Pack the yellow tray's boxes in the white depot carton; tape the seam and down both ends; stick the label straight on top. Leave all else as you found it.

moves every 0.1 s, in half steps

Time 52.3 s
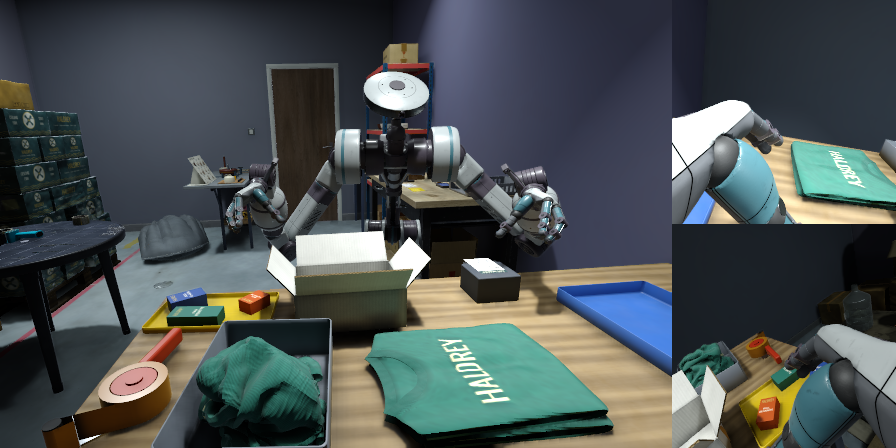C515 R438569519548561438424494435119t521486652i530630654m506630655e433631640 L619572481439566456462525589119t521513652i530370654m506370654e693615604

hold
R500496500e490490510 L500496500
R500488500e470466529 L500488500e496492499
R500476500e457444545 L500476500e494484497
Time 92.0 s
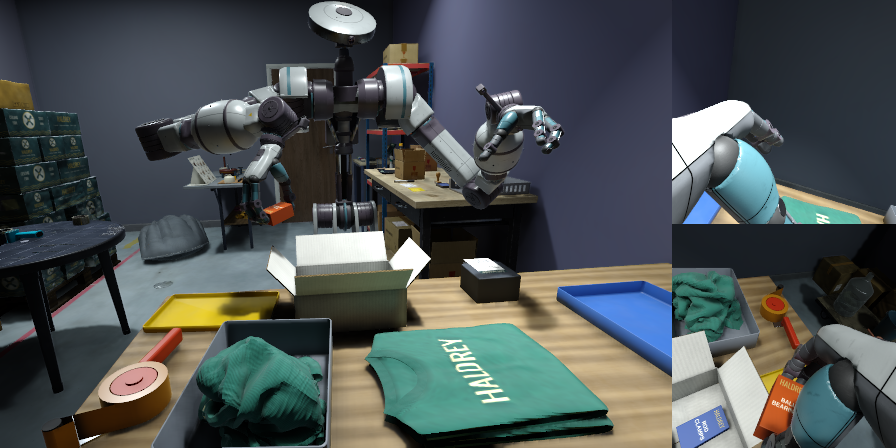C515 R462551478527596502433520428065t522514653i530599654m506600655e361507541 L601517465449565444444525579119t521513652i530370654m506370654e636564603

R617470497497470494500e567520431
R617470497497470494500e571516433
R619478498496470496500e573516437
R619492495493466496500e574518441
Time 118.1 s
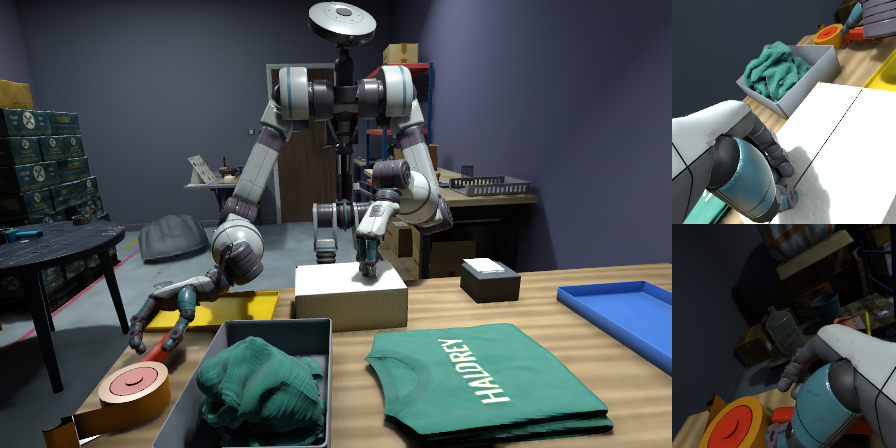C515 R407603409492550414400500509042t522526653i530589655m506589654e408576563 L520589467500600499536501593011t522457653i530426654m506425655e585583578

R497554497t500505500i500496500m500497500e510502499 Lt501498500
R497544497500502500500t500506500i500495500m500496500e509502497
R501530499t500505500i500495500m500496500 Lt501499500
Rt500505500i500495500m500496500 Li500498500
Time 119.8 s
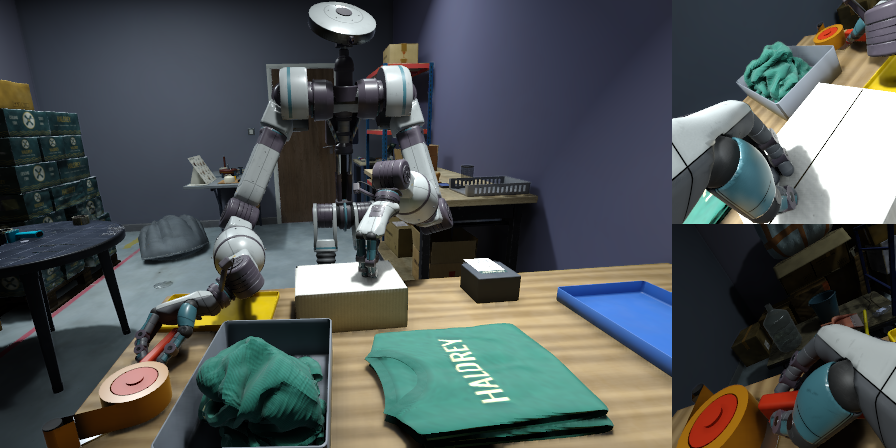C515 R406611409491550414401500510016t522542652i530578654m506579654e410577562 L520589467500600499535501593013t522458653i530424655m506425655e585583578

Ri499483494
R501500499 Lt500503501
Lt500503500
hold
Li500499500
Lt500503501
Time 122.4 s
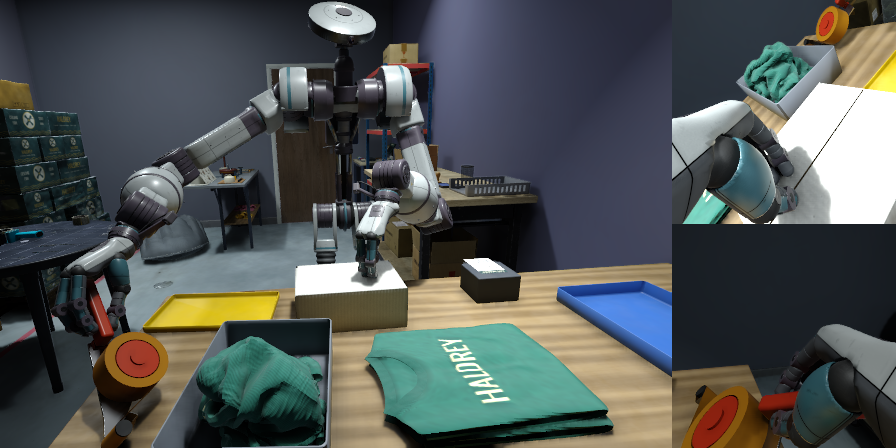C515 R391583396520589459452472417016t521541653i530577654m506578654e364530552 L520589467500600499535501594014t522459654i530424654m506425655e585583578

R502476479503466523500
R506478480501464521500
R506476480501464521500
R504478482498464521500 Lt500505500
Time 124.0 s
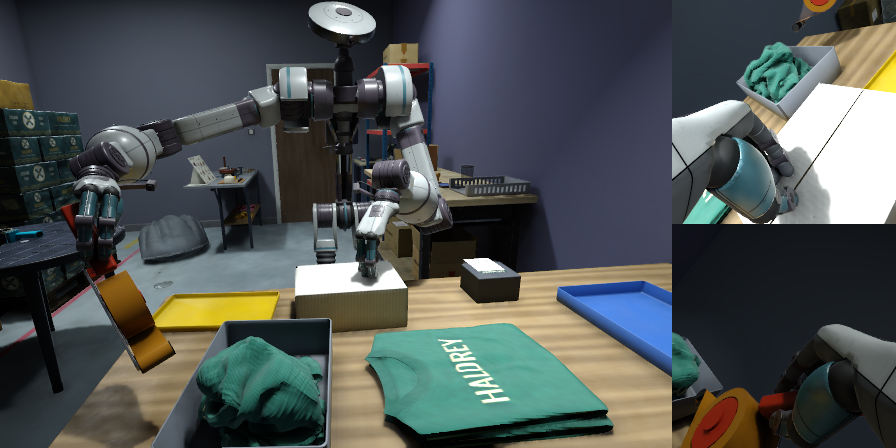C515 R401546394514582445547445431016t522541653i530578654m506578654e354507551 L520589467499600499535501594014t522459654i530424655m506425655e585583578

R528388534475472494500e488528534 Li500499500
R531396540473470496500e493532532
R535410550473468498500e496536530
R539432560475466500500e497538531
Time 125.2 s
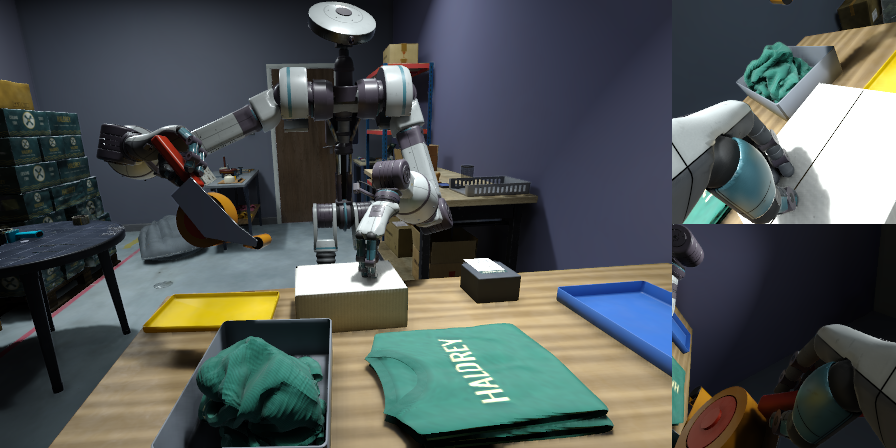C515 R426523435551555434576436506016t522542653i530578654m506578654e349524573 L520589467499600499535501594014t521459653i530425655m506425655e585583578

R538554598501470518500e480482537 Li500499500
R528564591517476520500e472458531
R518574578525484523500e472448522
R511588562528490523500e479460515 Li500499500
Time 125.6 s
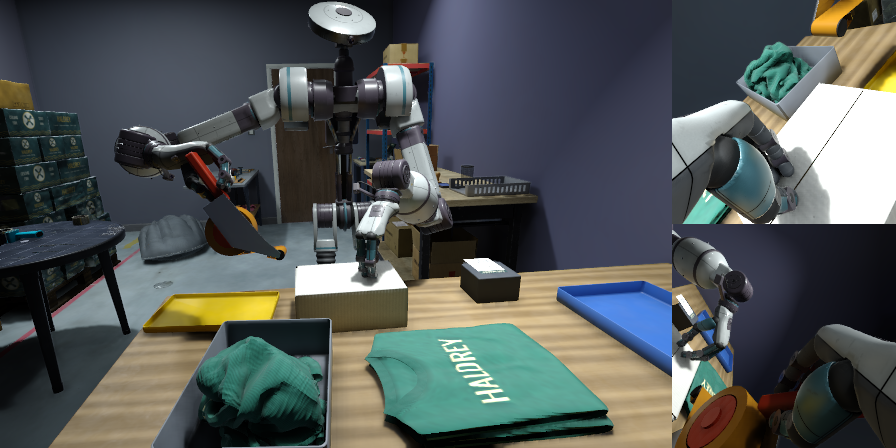C515 R432535454552566447583446514016t523542653i530578654m506578654e344517580 L520589467499600499535501594014t521459653i530425655m506425655e585583578

R505590545523494517500e491482508
R501576524514496509500e501504504 Lt499505500i500500499
R499552507e504514501
R500528500e504512499
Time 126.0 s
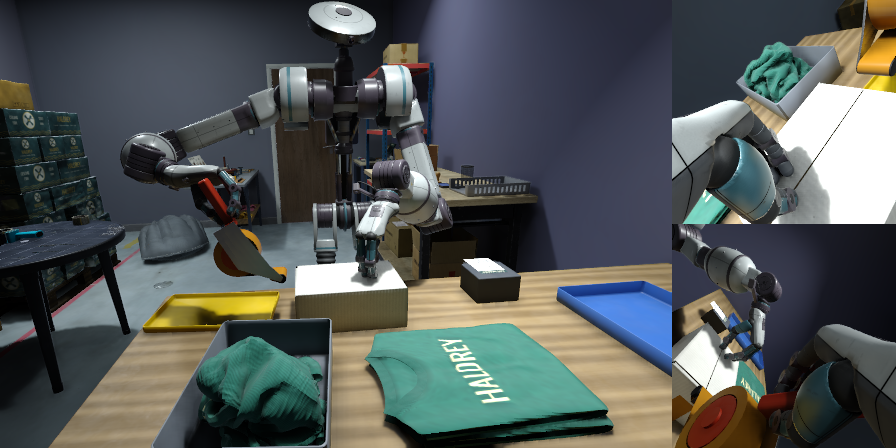C515 R432550460548575455587451511016t523542653i530578654m506578654e343516581 L520589467499600499535501594015t521460653i530425654m506425654e585583578

Re501504499
hold
Lt500504502i500500501
R500502500 Lt500503502
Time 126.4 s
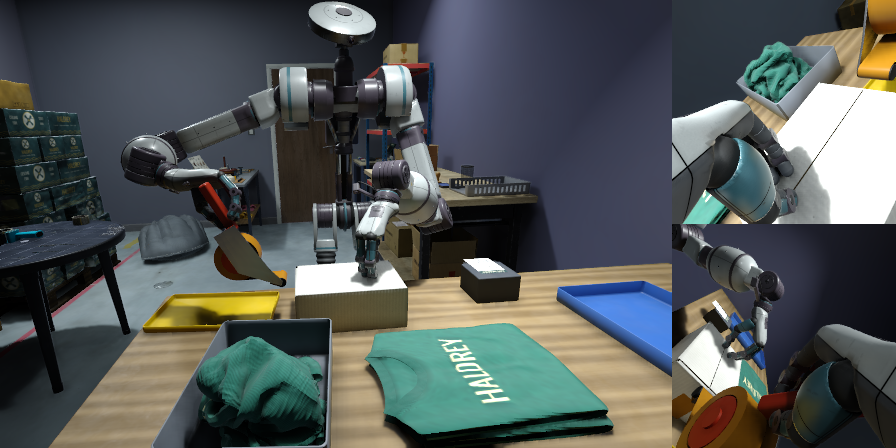C515 R432552460548576455587452511016t523542653i530578654m506578654e343516581 L519589467500600499535502594015t521460652i530425654m506425654e585583578

hold
R504506499
R517522500499500504500 L501520501
R528538503499502507500 L501518501
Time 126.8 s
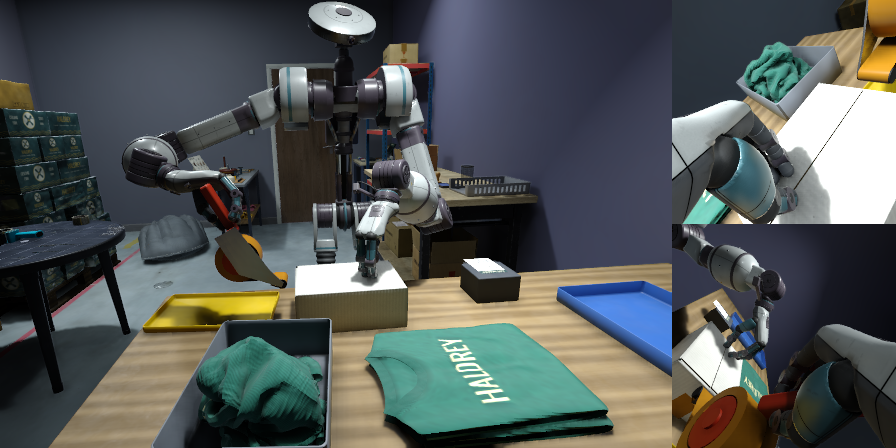C515 R433553460547576455587452512016t523542653i530578654m506578654e344517581 L520589467499600499535501594014t521459653i530425655m506425655e585583578

R535542504499502510500
R534536503499502504500 Li500499500
R527520502500500492500
R516512502504500476500e516542507
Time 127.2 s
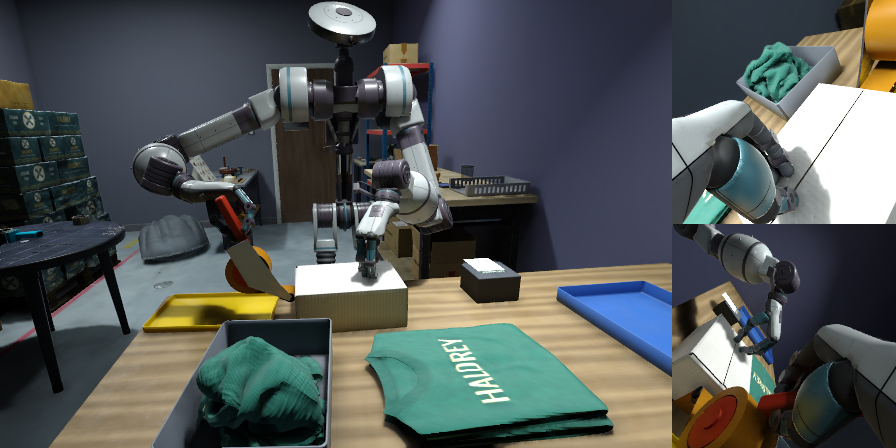C515 R440561461545577454588454511016t522542653i530578654m506578654e346522580 L520589467499600499535501593014t522460653i530425654m506425655e585583578

R504506499506500466500
R500506497505500462500t503526490i499484494m501487494
R497506497505500462500e542586520
R497504497504500468500e545584520
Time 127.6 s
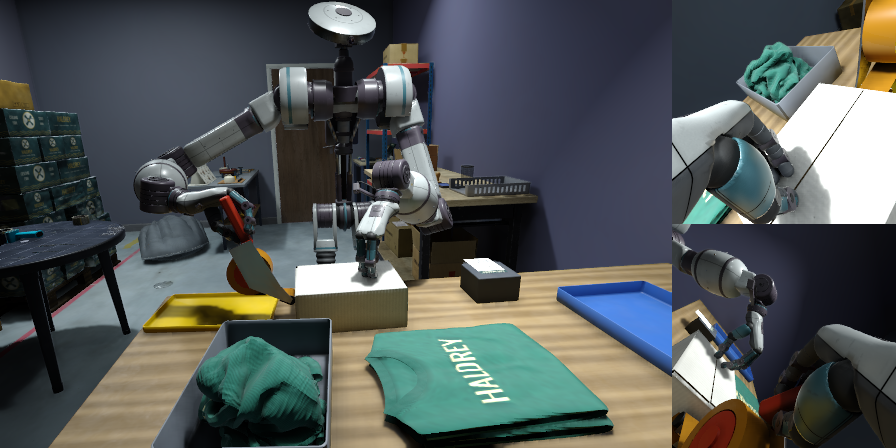C515 R440561461561566457576435509016t518542652i530578654m506582655e351534583 L520589467499600499535501594014t522460654i530425654m506425655e585583578

R500502497502500479500t508526491m500483493
R503502500 Lt499502500
Rt510528490i499487495 Li500498501
hold
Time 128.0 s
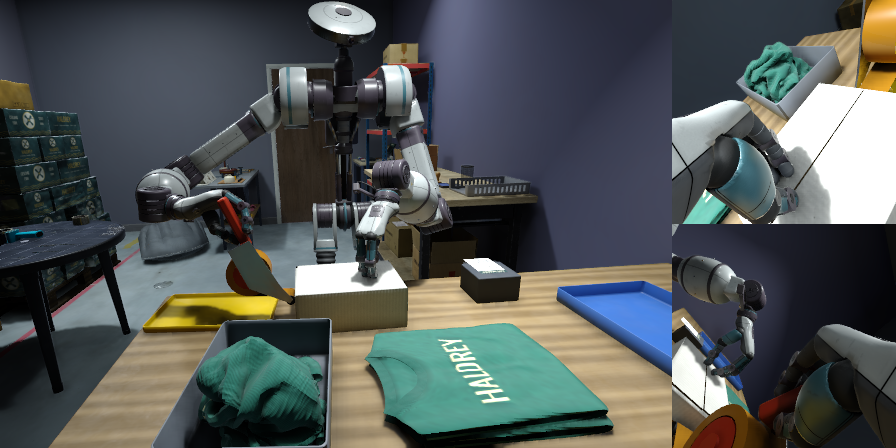C515 R440561461566561456571430509017t517541652i530576654m506581656e354540585 L520589467499600499535501594014t521460653i530425655m506425655e585583578

hold
R511494506t511528490m501484492 Li500498500
R515488510501498499500
R514474509
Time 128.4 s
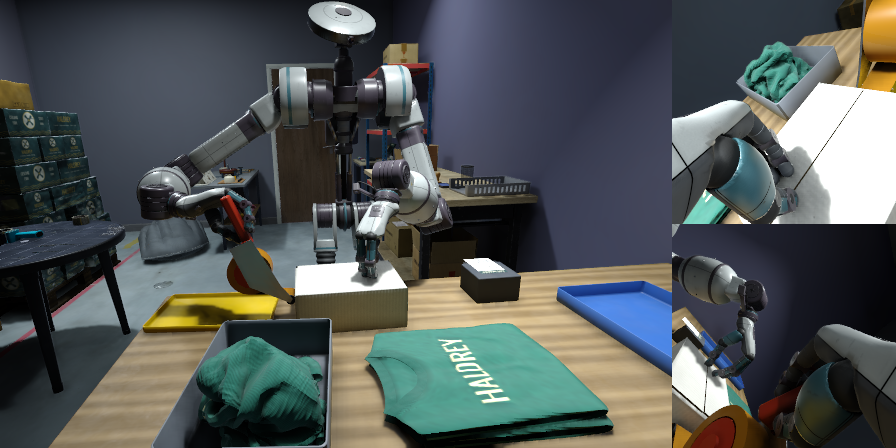C515 R441560462565563457572432509017t517541652i530576653m507581655e353539586 L520589467500600499535501594014t521460653i530425654m506425655e585583578

R510464504t512529490e501504501
R506460500e511518503 Lt499502501i500498501
R504464499501498496500e508514500
R503470497501498507500 Lt499502501
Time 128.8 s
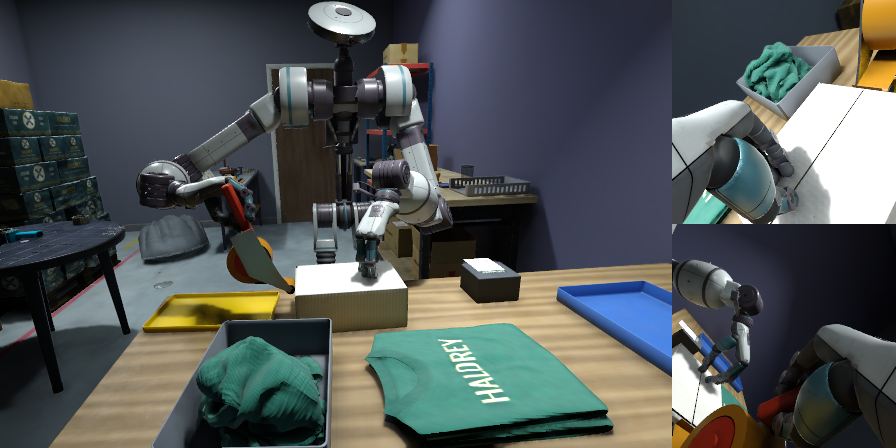C515 R441553462564564457573432509017t518541652i530577654m507581655e353538586 L520589467500600499535501594014t521459653i530425655m506425655e585583578

R503482494500498520500t513529490i499487496m500484492 L503518503
R501488490498498530500
R501488490500500534500
R510484490501500535500t508528490i500484495
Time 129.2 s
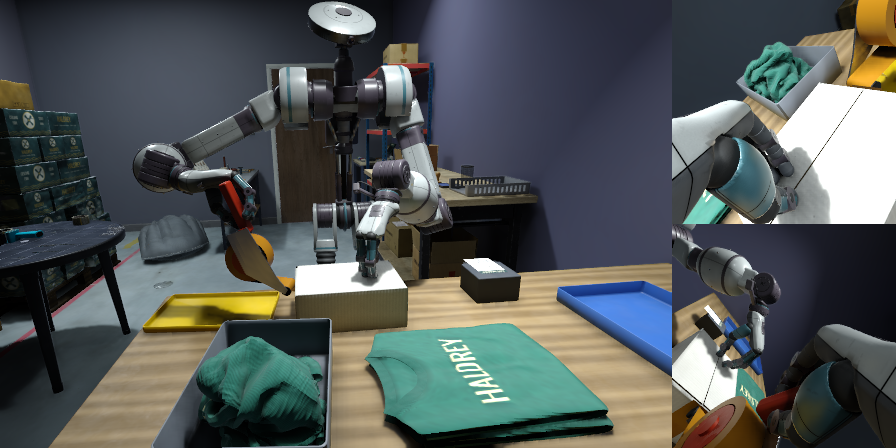C515 R441552461548576457586450509016t526541653i529579654m506576653e348527581 L520589467499600499535501594014t522459653i530425655m506425655e585583578

R524474490503498537500t504528490i500483494m500489495
R540466489503496537500e505468442
R551458489503498537500t500528489m500492497e519486434
R552462490505498534500
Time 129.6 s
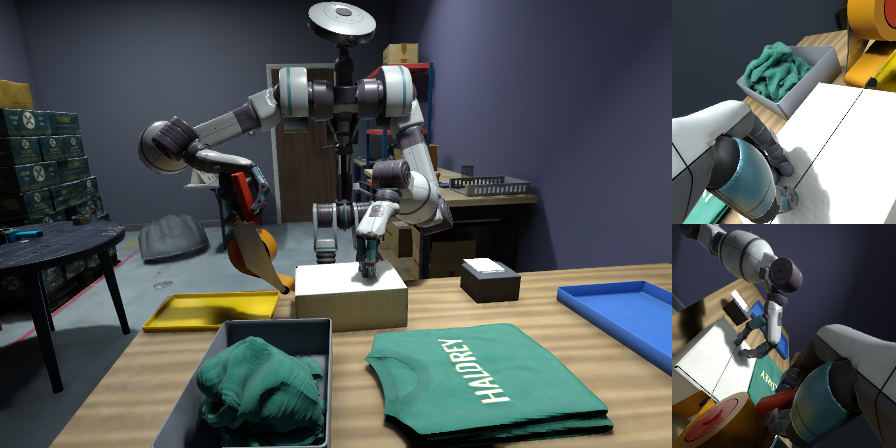C515 R448546460528587459596474510015t527540653i529578654m506574652e348520570 L520589467499600499535501594014t522459653i530424655m506425655e585584578

R544462490504498530500 Li500499500
R527478493501498518500
R511490497t499529489m501494497
R500498500500500500500 Lt498503500
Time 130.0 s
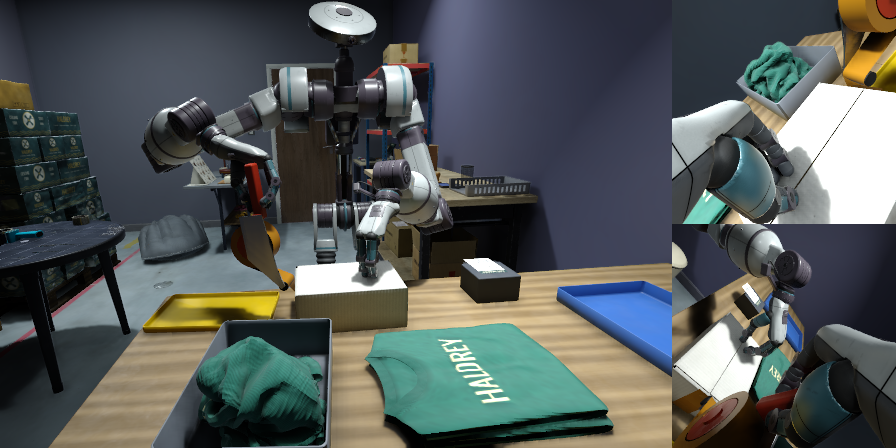C515 R453542459518590460598485511015t527540653i529578654m506574652e352519561 L520589467499600499535501594014t522459653i530424655m506425655e585583578

L500518503
Rt498528489
R514494500499500507500
R538488505497498520500
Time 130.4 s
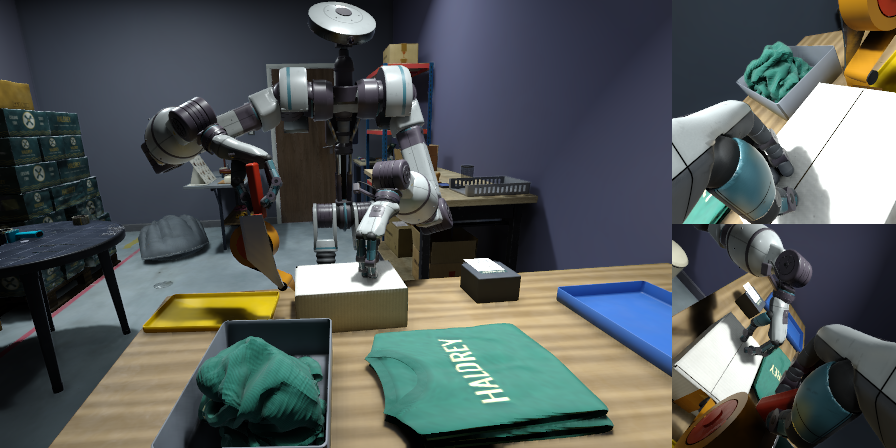C515 R454542459516590460599487511015t526540653i529578654m506575652e352519561 L520589467499600499535501594014t522459653i530424655m506425655e585584578

R561482507497496531500 Li500499500
R576480509494496537500t497529489m500493497 Li501500500
R578480510494496540500 Li501500500
R579482512493496541500
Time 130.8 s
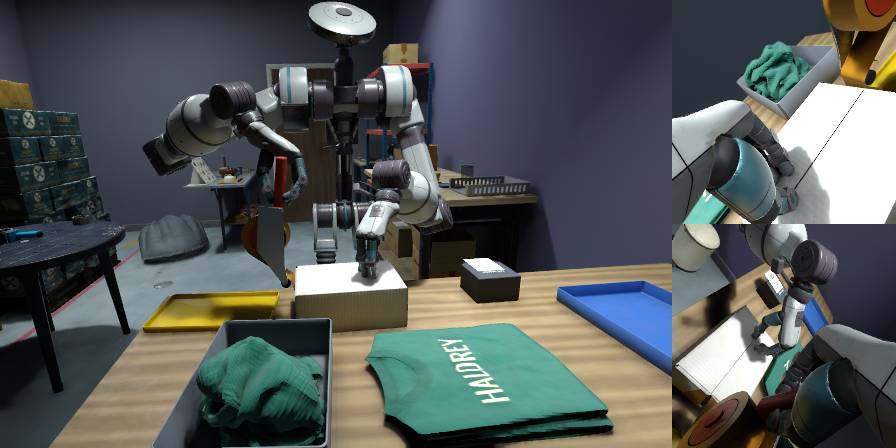C515 R467538461494590457598513514015t525541653i529578654m506575652e361519547 L520589467499600499535501594014t522459653i530424655m506425655e585584578

R578486516493496541500 Li499500500
R579498520490498541500 Lt498502501
R580506525488498540500
R582514529487498538500 Lt498502501
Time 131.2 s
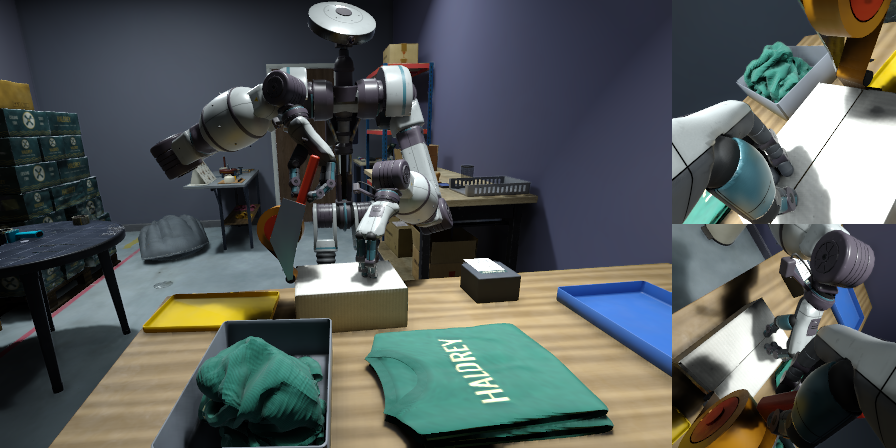C515 R481538465471582450591540513015t525541653i529578654m506575652e377519529 L520589467500600499535501594014t521459653i530424654m506425655e585583578

R580516530487498538500t497528489 Li500501500
R579520529487498535500
R569522522490498524500
R554526515496500507500
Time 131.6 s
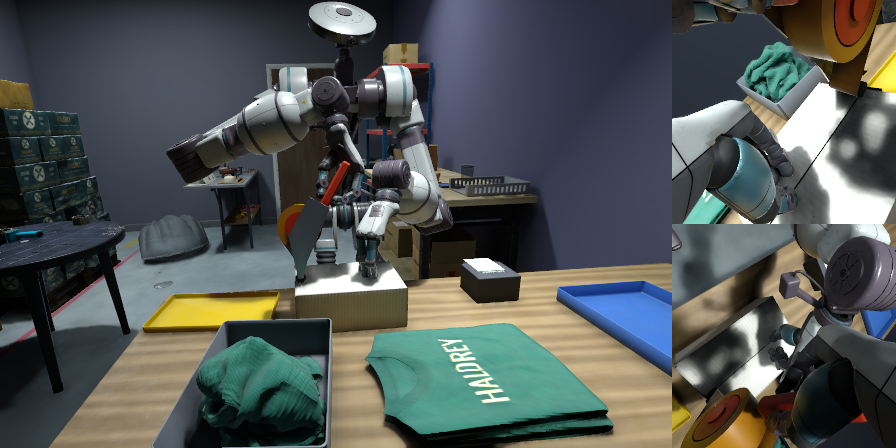C515 R495542470457570443581558510015t524541653i529578654m506575652e395521517 L520589467499600499535501594014t522459653i530425655m506425655e585583578

R531524506500500497500
R513514502501500496500t497528489
hold
hold
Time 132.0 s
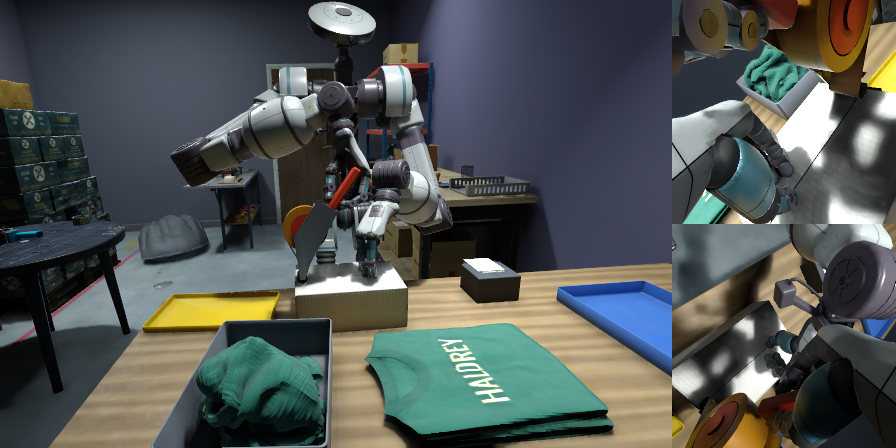C515 R498544471458571444582556510015t521541653i529578654m506577653e398523516 L520589467500600499535501594013t521459653i530425654m506425655e585583578

Lt498504501
L501516504497502500500
L497502511489500503500
L491492520479498507500
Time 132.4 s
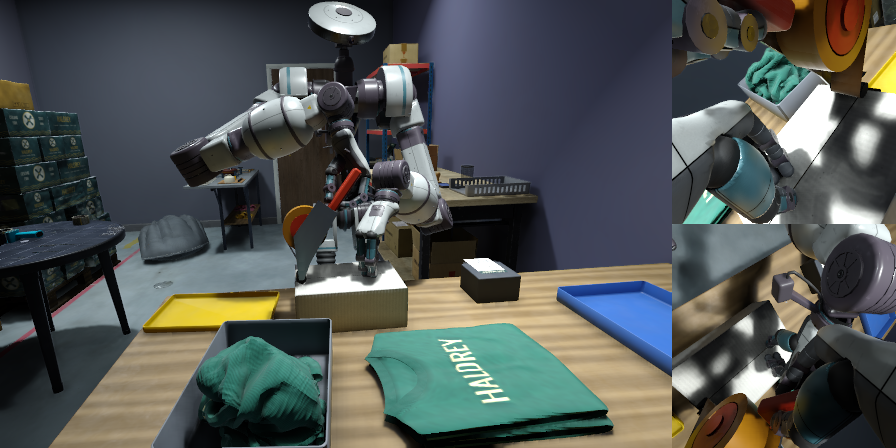C515 R498544470458571444582556510016t520541653i529578654m506578653e397523516 L519588468498600495535505593013t520459653i530425654m506425655e586584580

L487488530469496511500
R500498503500500497500 L483490537463494511500t500503500
R499502510502500487500 L481496541460494511500t501501500
R497504517503500477500 L479500541459494512500
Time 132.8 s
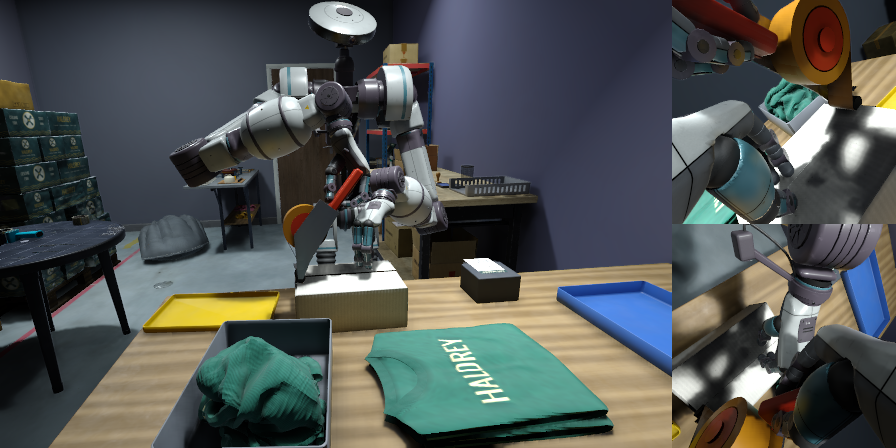C515 R499544471462574444585552510016t519542653i529578654m506579653e396524517 L516586473492595471530530590016t519462654i530425654m506425655e586589596

R496506521504500470500 L479502538459494512500t502500500
R500508520506500472500t503527490m500488496 L479504538462494512500
R520508517504500482500 L479504538462494512500t502499500
R542508512t507528490i501487495 L480504537459494512500t502500500
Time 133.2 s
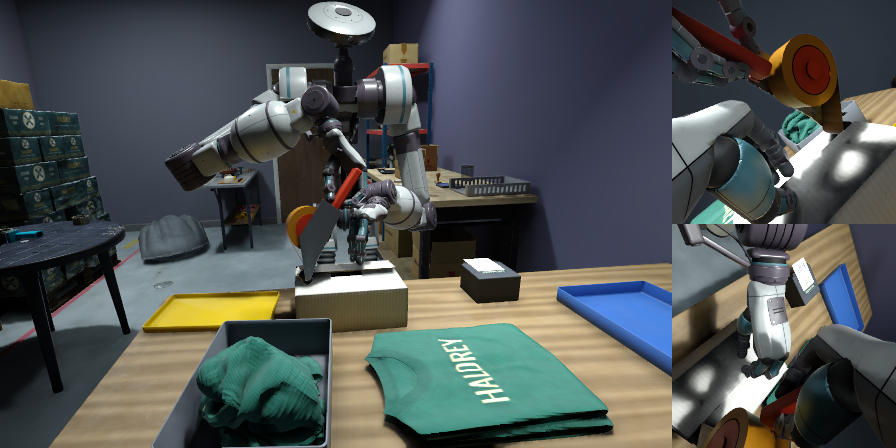C515 R500545475473579445592539511016t515540653i529575653m505579654e389527523 L511585479486583447523555580014t520459653i530425654m506425655e582594618

R562508509 L481508535459494512500t502501500e465506613
R568506506t510529490i500489496 L483510534462494512500e455500606
R569506508504502499500 L483520531467496510500t502503501e440498599
R566504508 L483528525473496507500e423498587
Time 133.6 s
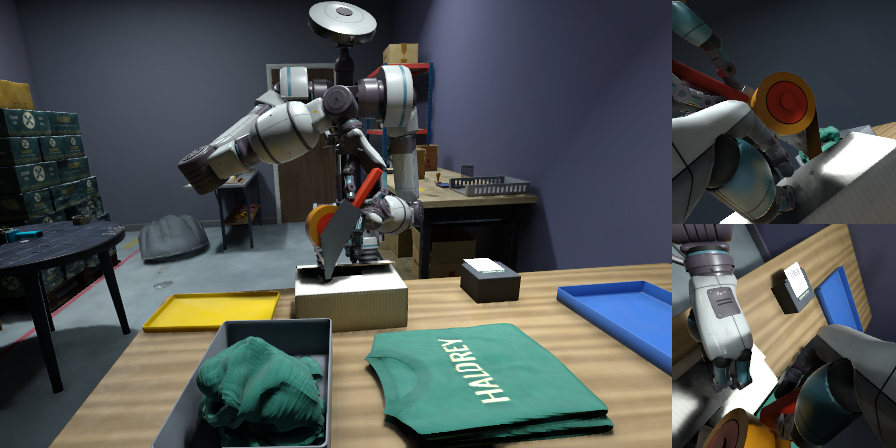C515 R514545476472579445591540510016t515540653i529574653m505579654e401529518 L509585484483567428516574565010t522455652i530425654m506425655e573594639

R565506509503500497500t511530489 L487528515t501505502e446498553
R565506506 Lt501508502
R569506508503500497500 Lt501512503
R571506506504500499500 Lt501512503
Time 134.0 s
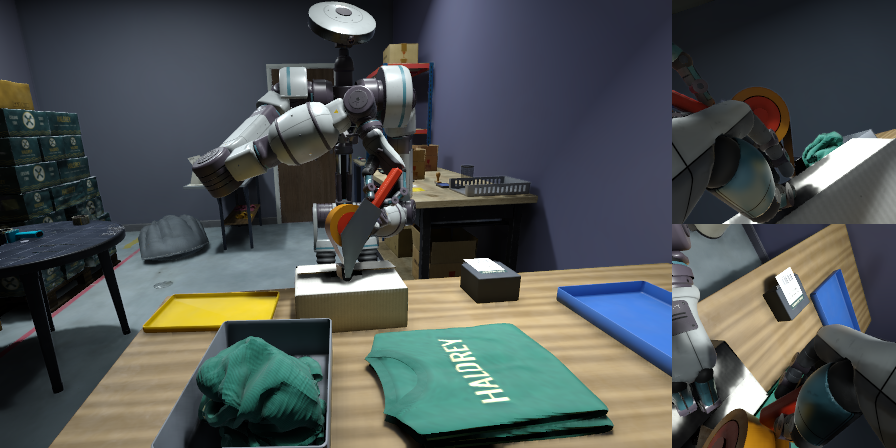C515 R526546478471578444591541510016t515539653i529574653m505579654e414531513 L508587485483563424514577562007t522453651i530425654m506425655e566594645

R569506508t512530489 Lt501513503
R566506508 Lt501514503
R565506509 Lt501515504
R566504508503500497500t513531489 Lt501516504
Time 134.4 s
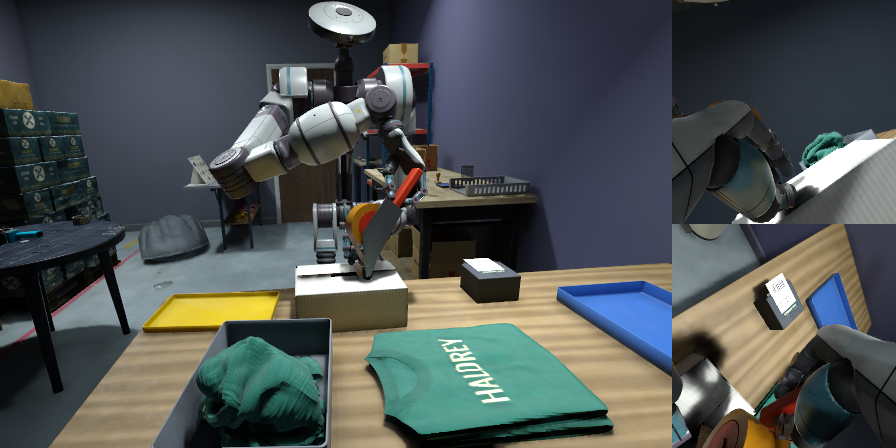C515 R539546479470578444590542510016t516539653i529574653m505578654e427531508 L508587485483563424514578562009t522454652i530425654m506425655e566594645

R568506509 L499508501t501517504
R569504508 Lt501517503
R566506508t514531489
R566504508 Lt500517503
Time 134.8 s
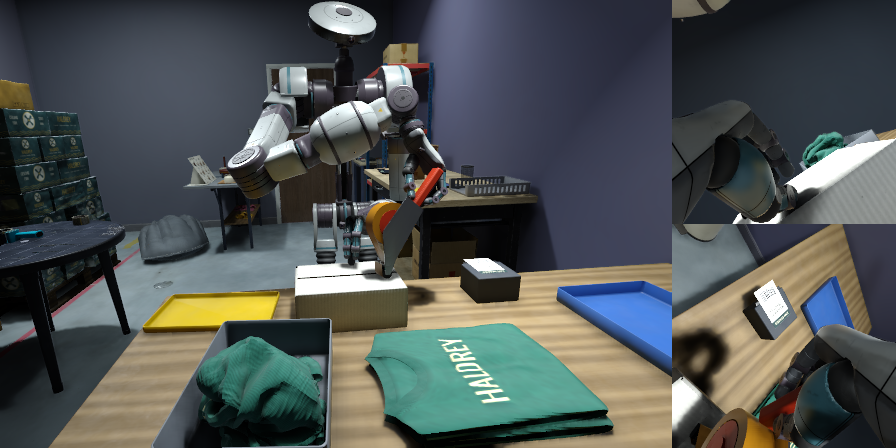C515 R552546481469577445590543510017t516539653i529574653m505578654e440530506 L508587485483563424514578561011t522456653i530425654m506425655e566594645

R561506507 Lt500518503
R555506505503500497500
R538506502501500510500t515531488i500490496e541466482 Lt500519503
R525504500498498521500e541434468
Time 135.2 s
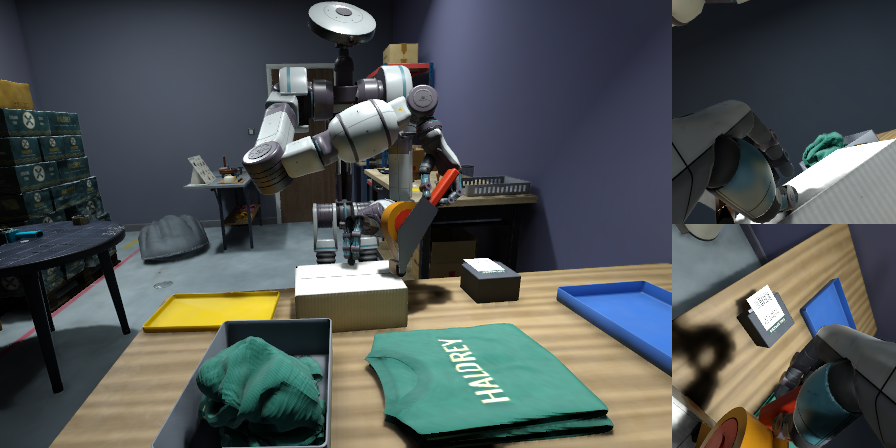C515 R561546482464575444587549510016t520540653i530576654m506578654e452527504 L508587485483563424514578561011t522457653i530425654m506425655e565594645

R516502499498498530500e544412465 Lt499519503
R514504500498500533500t509530489i499485495e553414471 Lt499519503
R514500500497500534500t505528490i499482494e561410476
R517502500498500535500e568414484 Lt499519502
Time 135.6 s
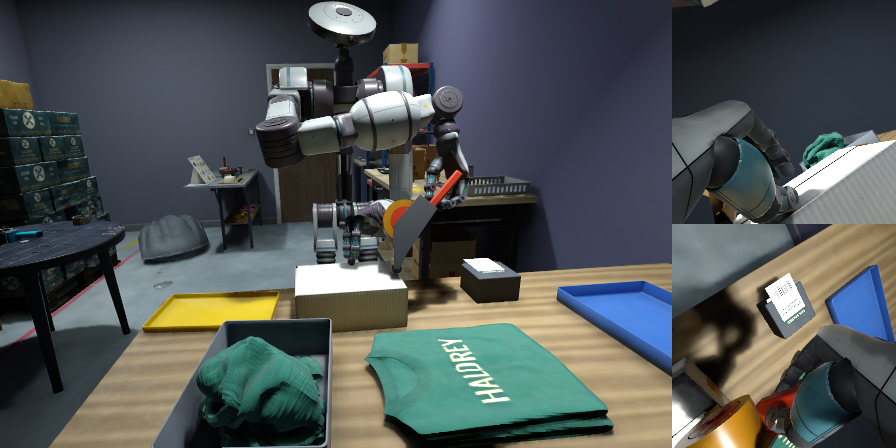C515 R563547482448563442572568509014t529543653i529581654m506574653e462510497 L508587485483563424514578561013t522458653i530425654m506425655e566594645

R527502502498500533500t499526490i500479493m501494497e578418491
R540506503498500530500e589428499
R551518506498500524500e592458511 Lt498518503
R557528509498500518500t497526490e589486519
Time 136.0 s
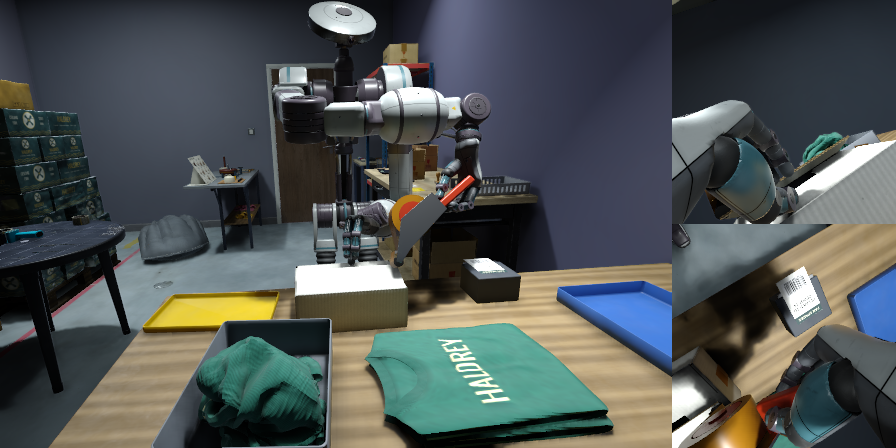C515 R570549483436550442558581507014t529543653i529581654m506574653e479496497 L508587485483563424514578561013t522459653i530425654m506425655e565594645

R552540510498500516500
R544548507498500513500
R525556503499500510500
R510558501499498510500t496526490e528540517
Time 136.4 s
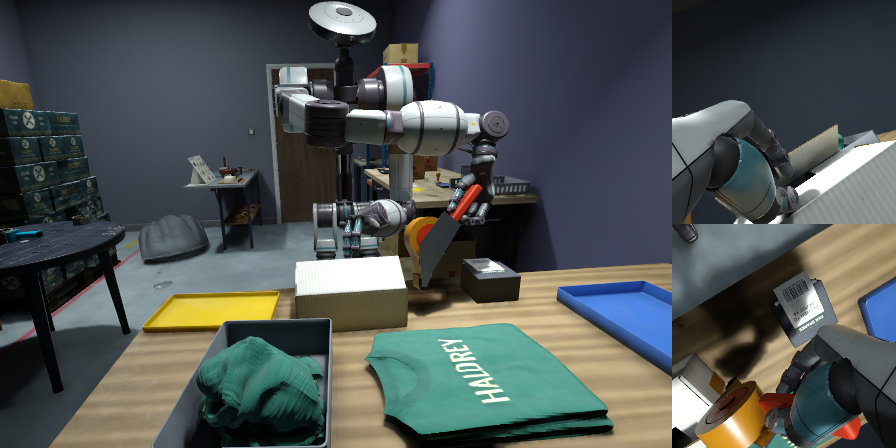C515 R578558484432544441551586506015t528542653i529580654m506574652e492499501 L508587485483563424514578561013t522458653i530425654m506425655e565594645

R497544503498498518500e532532519
R493528507497498528500
R493508507494500534500t496528489i501481494
R494506508494500534500
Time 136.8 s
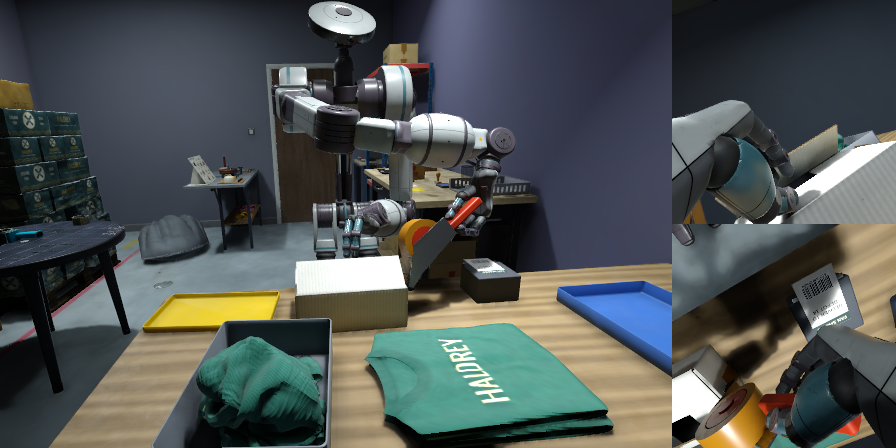C515 R576563485426530440535594504015t527541653i529580654m506575653e499503505 L507587485483563424514578561013t522459653i530425654m506425655e566594645

R497504506497500523500t495527489m500494498 Lt498518502
hold
hold
hold
